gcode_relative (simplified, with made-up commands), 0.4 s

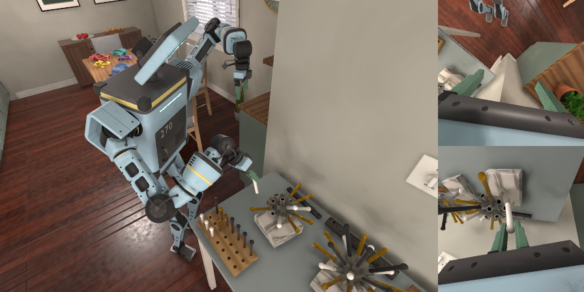R 528 -106 1051, 56 16 -81, -76 50 -43, 16. L 340 291 1216, 0 0 -100, 0 100 0, 110. Base. Camera 678 -714 1742, -34 69 -64, 92 39 -6

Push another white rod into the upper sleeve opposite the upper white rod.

T1 G91 G1 X49.2 Y30.1 Z7.6 A-2.6 B-8.5 C-1.9 S0.0
